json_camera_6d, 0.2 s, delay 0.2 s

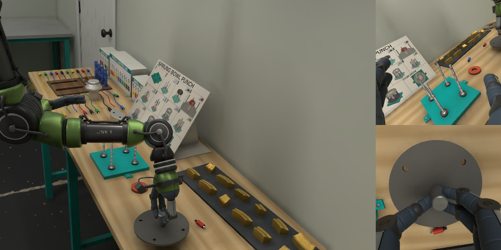R -69 252 1078, -11 87 48, -50 -47 73, 11, tips 0 -15 144, 12 14 146, -12 11 146. L -381 -29 1314, 99 16 2, -12 82 -56, 126, tips 0 75 145, 12 -74 147, -12 -74 147. Base. Camera 783, 9 -89 -44
{"right": {"position": [-0.069, 0.252, 1.078], "rotation": [-0.860, 0.156, -0.487, -0.498, -0.468, 0.730], "gripper": 0.011, "thumb": [0.000, -0.015, 0.144], "index": [0.012, 0.014, 0.146], "middle": [-0.012, 0.011, 0.146]}, "left": {"position": [-0.381, -0.029, 1.314], "rotation": [0.102, -0.553, -0.827, -0.119, 0.819, -0.562], "gripper": 0.126, "thumb": [0.000, 0.075, 0.145], "index": [0.012, -0.074, 0.147], "middle": [-0.012, -0.074, 0.147]}, "base": [0.000, 0.000, 0.000]}

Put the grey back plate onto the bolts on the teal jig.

{"right": {"position": [-0.104, 0.146, 1.122], "rotation": [-0.637, 0.295, -0.712, -0.761, -0.390, 0.519], "gripper": 0.000, "thumb": [0.000, 0.009, 0.131], "index": [0.012, -0.008, 0.136], "middle": [-0.012, -0.008, 0.137]}, "left": {"position": [-0.383, -0.030, 1.315], "rotation": [0.100, -0.554, -0.826, -0.118, 0.818, -0.563], "gripper": 0.126, "thumb": [0.000, 0.075, 0.145], "index": [0.012, -0.074, 0.147], "middle": [-0.012, -0.074, 0.147]}, "base": [0.000, 0.000, 0.000]}
